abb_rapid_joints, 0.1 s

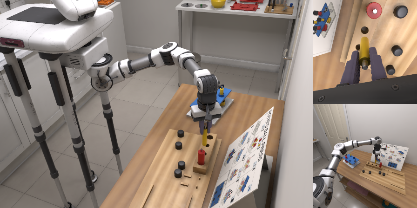R joints -28 108 89 81 72 94 4, 797 -140 164, 0 0 -100, -84 -54 0, 17. Torso joints 608. Base. Camera 1006 -1050 967, -34 74 -58, 92 38 -6
MoveAbsJ [-27.9,108.2,88.8,80.7,72.0,94.1,3.8], vmax, fine, tool0;
g_MoveTo 17.4;
Set_torso [608.1];
Set_base [0.0,0.0,0.0];

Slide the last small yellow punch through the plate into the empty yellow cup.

MoveAbsJ [-34.3,109.9,86.1,84.3,70.1,95.8,5.7], vmax, fine, tool0;
g_MoveTo 8.2;
Set_base [-0.1,0.0,0.0];
